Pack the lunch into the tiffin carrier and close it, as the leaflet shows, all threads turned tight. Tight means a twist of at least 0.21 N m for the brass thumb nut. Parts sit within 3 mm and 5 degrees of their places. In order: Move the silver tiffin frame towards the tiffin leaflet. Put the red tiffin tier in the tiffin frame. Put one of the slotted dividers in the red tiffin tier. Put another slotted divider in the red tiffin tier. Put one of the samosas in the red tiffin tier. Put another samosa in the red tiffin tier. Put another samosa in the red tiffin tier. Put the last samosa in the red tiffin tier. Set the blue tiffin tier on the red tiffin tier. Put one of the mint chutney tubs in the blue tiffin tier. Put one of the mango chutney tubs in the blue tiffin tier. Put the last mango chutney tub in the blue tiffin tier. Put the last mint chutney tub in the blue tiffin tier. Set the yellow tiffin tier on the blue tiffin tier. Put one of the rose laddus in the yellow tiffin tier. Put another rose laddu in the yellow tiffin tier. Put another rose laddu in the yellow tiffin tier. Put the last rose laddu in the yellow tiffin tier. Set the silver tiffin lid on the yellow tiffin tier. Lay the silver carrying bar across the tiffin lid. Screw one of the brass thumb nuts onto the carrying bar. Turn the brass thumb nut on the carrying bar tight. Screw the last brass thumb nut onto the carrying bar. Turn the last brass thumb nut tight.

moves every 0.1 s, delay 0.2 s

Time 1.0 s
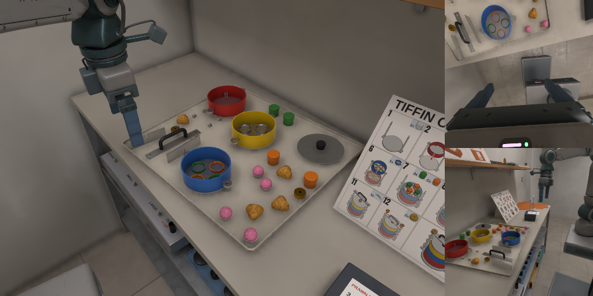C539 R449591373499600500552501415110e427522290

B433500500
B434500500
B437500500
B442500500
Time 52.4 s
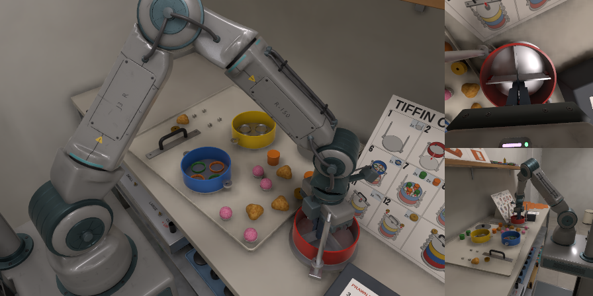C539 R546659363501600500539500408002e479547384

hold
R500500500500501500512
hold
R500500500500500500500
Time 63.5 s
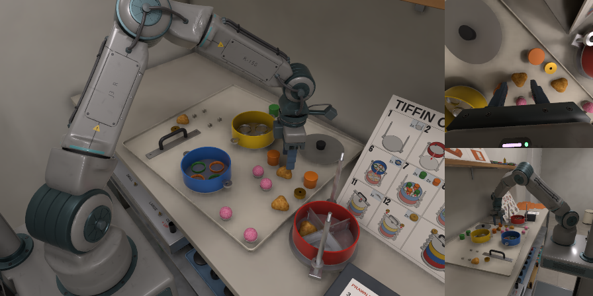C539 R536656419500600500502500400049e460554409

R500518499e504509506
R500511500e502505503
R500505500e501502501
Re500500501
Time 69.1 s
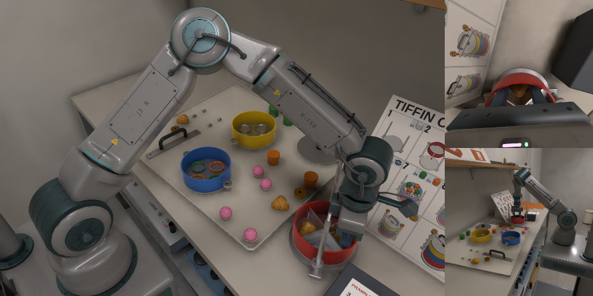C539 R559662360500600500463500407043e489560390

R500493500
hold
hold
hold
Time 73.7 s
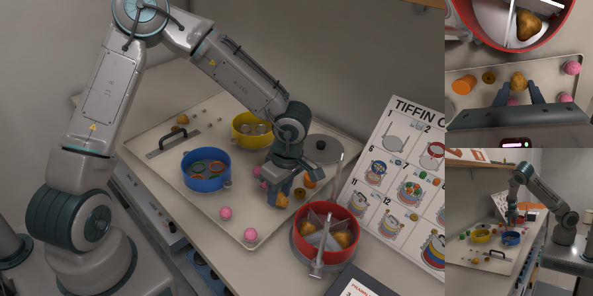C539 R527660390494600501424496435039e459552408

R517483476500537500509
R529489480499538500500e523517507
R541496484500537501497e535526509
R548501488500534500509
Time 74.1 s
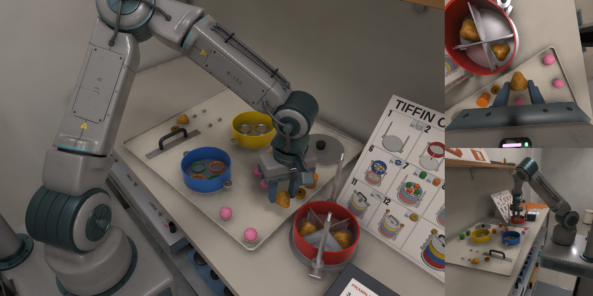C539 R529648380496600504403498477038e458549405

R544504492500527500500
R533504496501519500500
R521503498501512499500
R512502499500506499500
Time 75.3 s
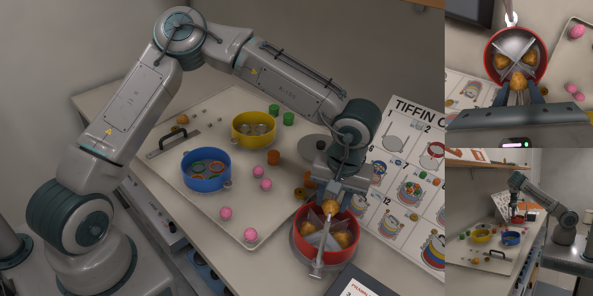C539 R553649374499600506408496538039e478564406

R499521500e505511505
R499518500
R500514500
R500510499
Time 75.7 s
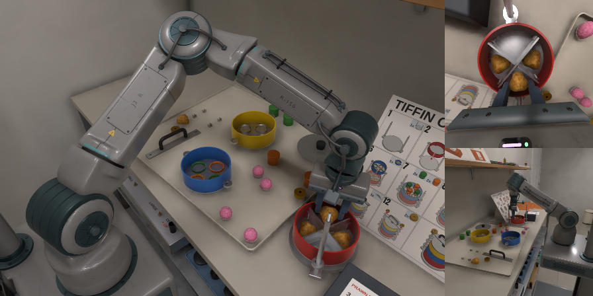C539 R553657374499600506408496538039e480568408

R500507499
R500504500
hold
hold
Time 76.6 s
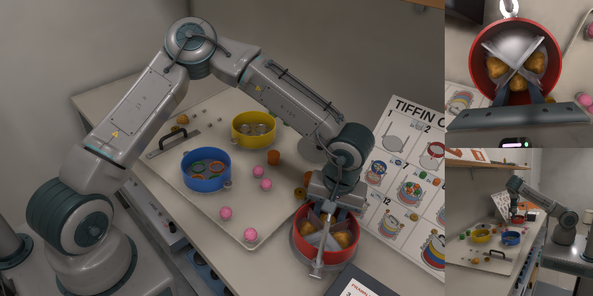C539 R553662374499600506408496538044e482570408

hold
R500500501
R500498501
R500494501
R500491500
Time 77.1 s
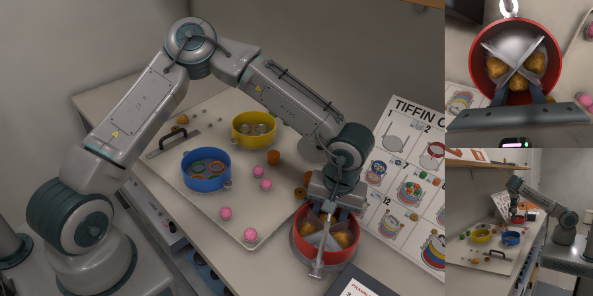C539 R553662374499600506408496538044e482570408

R500491500
R500494500
hold
hold
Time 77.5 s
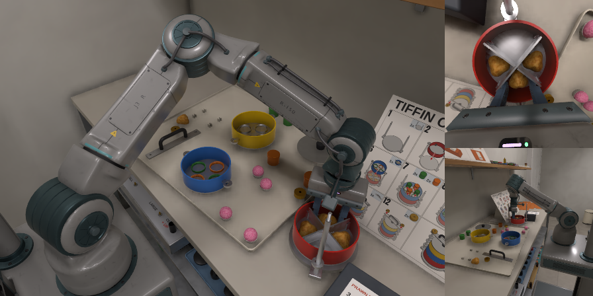C539 R553659374499600506408496538044e481569408

hold
R500493499
R500483499
R500469500e491488497
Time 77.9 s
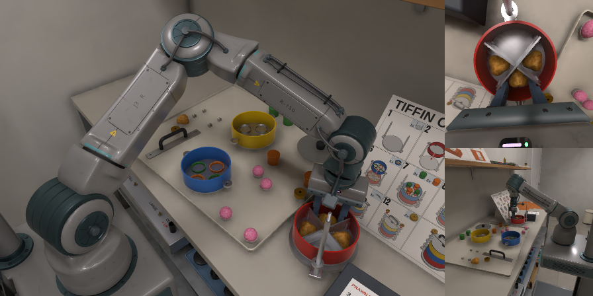C539 R553658374499600506408496538044e481568408

R499458501500499500500e487484496
R494449504500495500500e480477495
R486447508500489499505e473472495
R471460517499479499500
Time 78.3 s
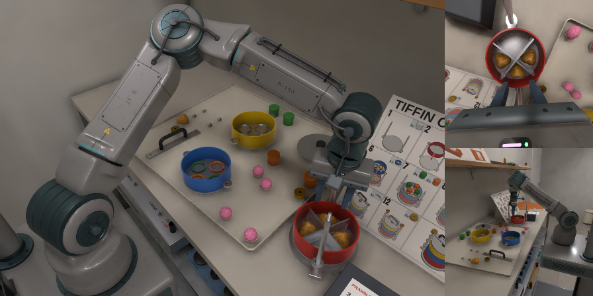C539 R553643375499600506407497537044e477563406

R458478525499470499500
R452495530499465498500
R450506530499463498500e448478497
R450512531499463499500
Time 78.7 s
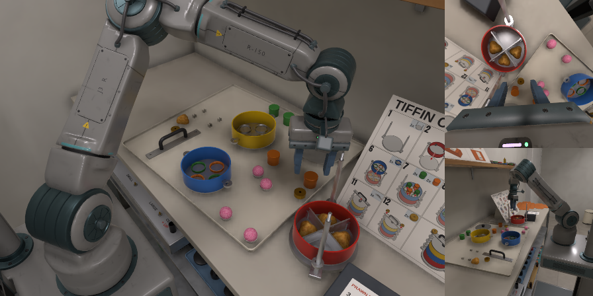C539 R539629383499600505400499502049e461550405

R451513532499463499500
R453512533499463499500
R454512534498463499500
R456512537498463500500e468491488
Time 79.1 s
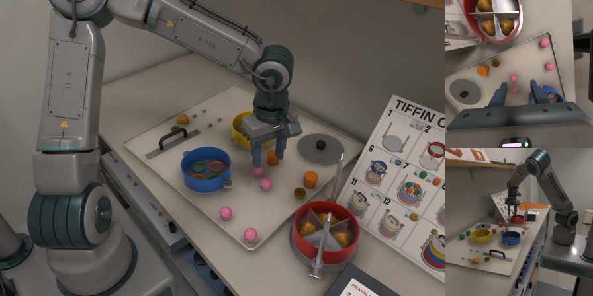C539 R517634396500600503414502449049e439541402

R457512539499463500500e473494490
R460512541499463500500
R462512542499463500500
R464512545499463500500
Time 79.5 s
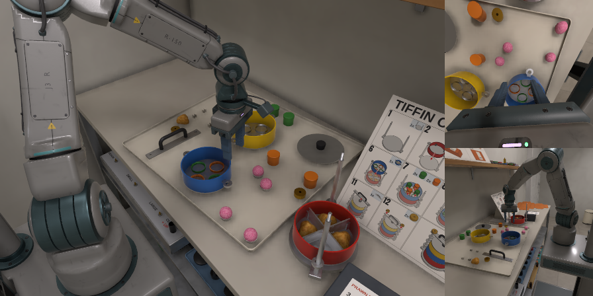C539 R498639413501600501455501411049e425537396

R465512547498463500500
R468512549498463500500e490509512
R470512550499464501500e492512517
R472511552499464502500e495514519
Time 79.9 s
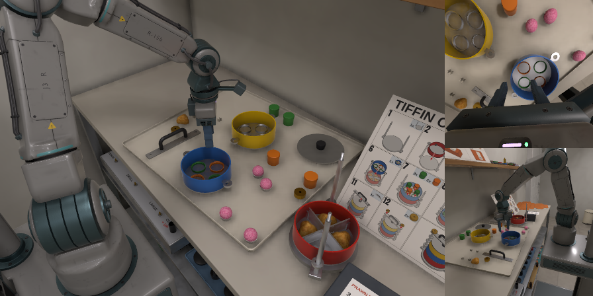C539 R482644432501600498509498400049e419537395

R474511553499464501500e497516521
R476512554499465501500e498518523
R476511554499465501500e500520524
R477511552498466501500e501522524
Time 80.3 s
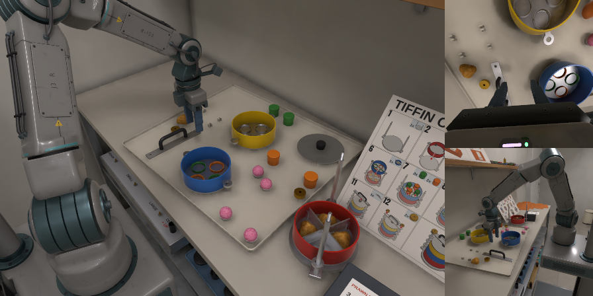C539 R470649455502600496560496420049e415543404

R478510549498468502500e502523523
R482509541499474502500
R487506530500480501500
R492503519500487501500
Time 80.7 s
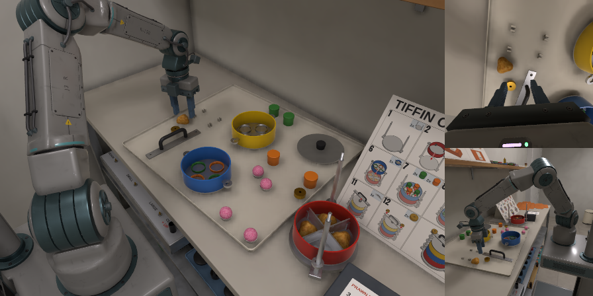C539 R459654477502600494591496458049e416552414

R496502511500493500500
hold
hold
hold
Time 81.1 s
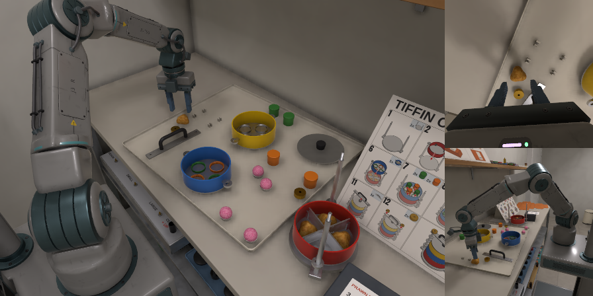C539 R456656484502600493597496475049e417558419

hold
R501506499501500501500
R501514498
R502520498501500500500
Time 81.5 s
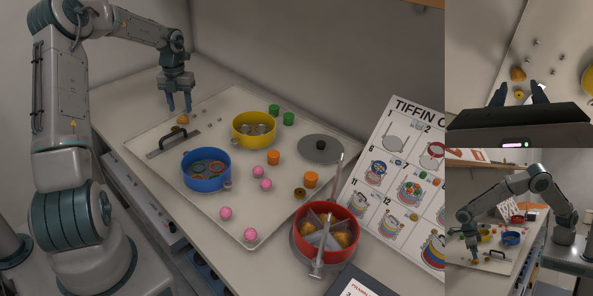C539 R456656484502600494597496475049e416558419

R501522499
R500517499
R500511499
hold
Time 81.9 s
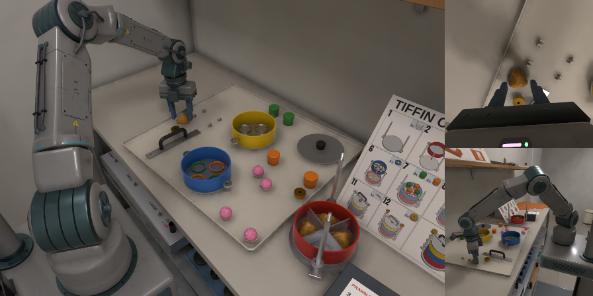C539 R456664483502600495597497475049e417560421

R500501500
R500500500500499500497
R500500500
R500500500500500500497
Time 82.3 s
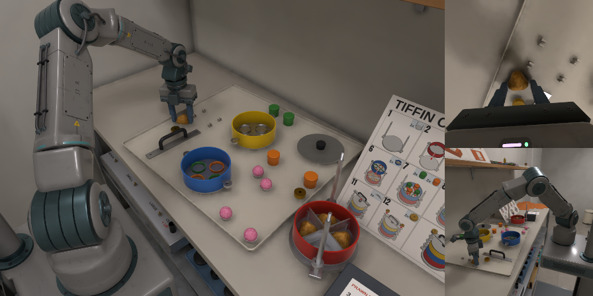C539 R456666483502600495597497475049e418561422

hold
R500500500500500500497
hold
hold
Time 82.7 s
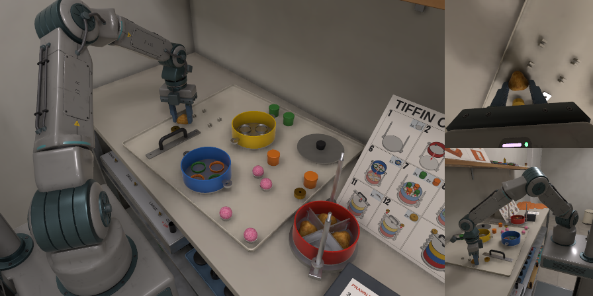C539 R456666483502600495597497475041e418561422

hold
R500492500500500500497
R502484498500500500496
R508476488500501500509e500484488
R516473475500501500497e502478482
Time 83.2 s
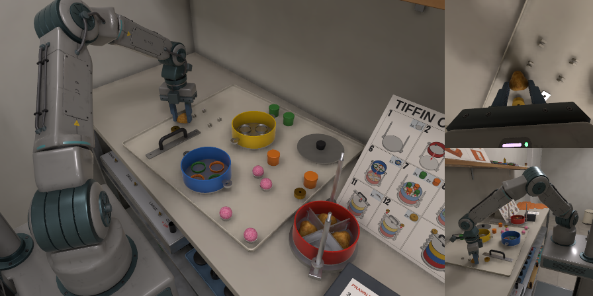C539 R456664483502600495597497475040e418561421

R524473463500501500496e507473476
R530476455500501500509e511472473
R533478452500502500509e513473472
R532478452e514475472
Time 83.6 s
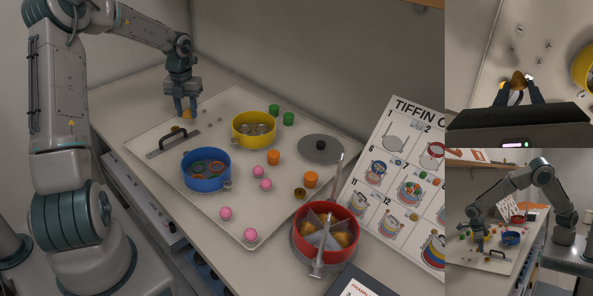C539 R464653472502600495597497474038e419551414

R532478452499501500500e513477472
R532479452499502500500e513479472
R532481452e514482473
R533483451500501500500e514484473
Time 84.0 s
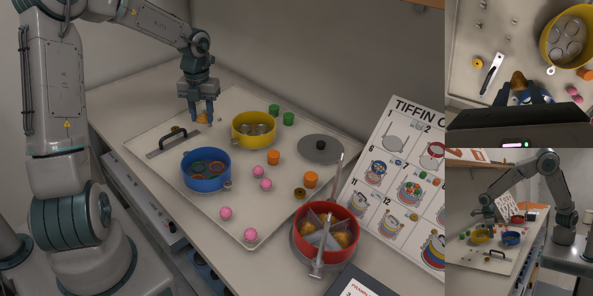C539 R479644451502600495596497472039e425540401

R533486450500501500500e514487475
R533489449499502500500
R534492449499502500500
R534495450
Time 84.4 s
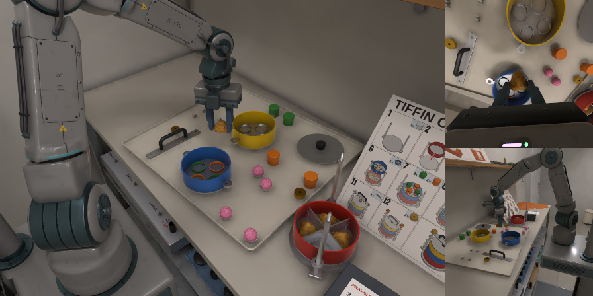C539 R493637430502600495595497470039e431533389

R534498449500502500500
R534501450e516499493
R534505450500502500500e518502499
R534508450
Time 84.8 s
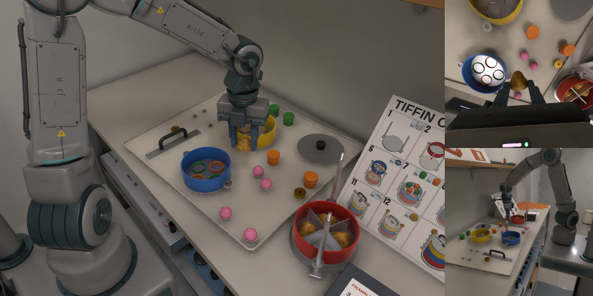C539 R508635408501600495594497467039e438530381

R534510450499501500500
R533512450499502499500
R533514452500502499500
R533515451e535512501
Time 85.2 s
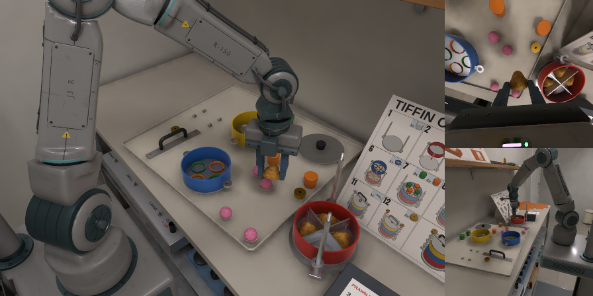C539 R524639386501600495594497465039e448531381

R533515452500501500500e537514500
R531514455500502500500e536514496
R525511463e529512494
R518508472500501499500
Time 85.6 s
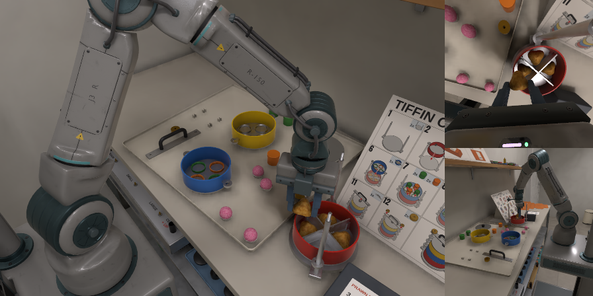C539 R538645365501600495593497463039e464536381

R511505483
R506502491
R503501496
hold
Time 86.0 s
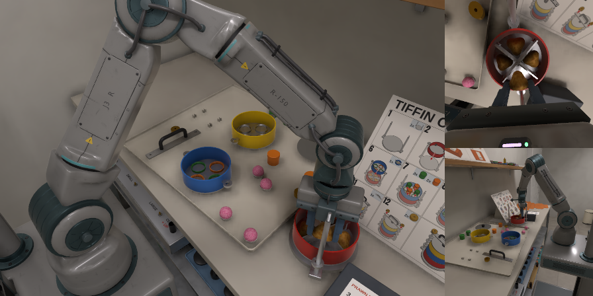C539 R545649354501600495592497462039e474541378

hold
hold
R499506500499500500500
R499513499
R499520500
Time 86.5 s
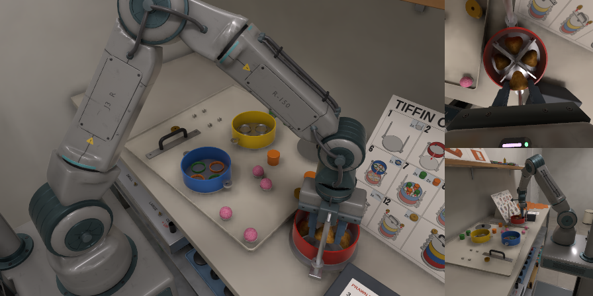C539 R546649354502600495592497462039e475541378

R500522500
R500518500
R500514500500500499500
R500510500
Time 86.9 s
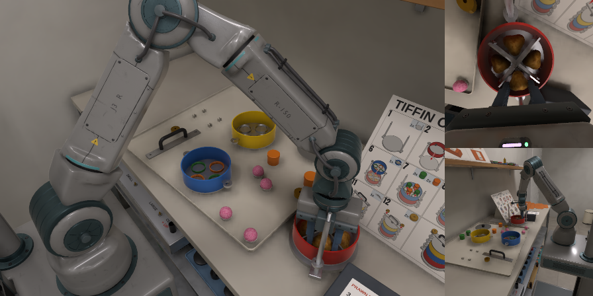C539 R545657354501600494592496462039e478544379

R500507500
R500504500
hold
hold
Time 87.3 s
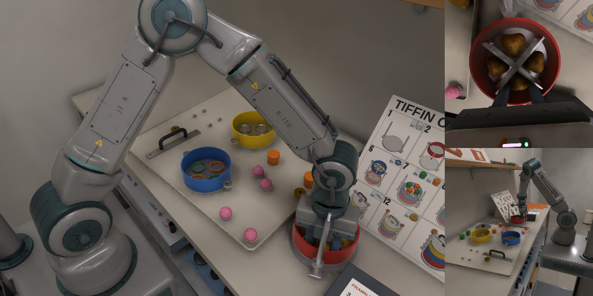C539 R546661354502600494592496462039e481546379

R500500500500500500510
R500500500500500500505
hold
hold
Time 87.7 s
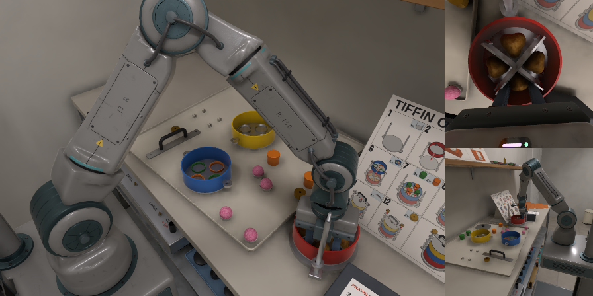C539 R546662354502600494592496462046e481546379

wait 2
R500499500
R500495500
R500492500
R500491500
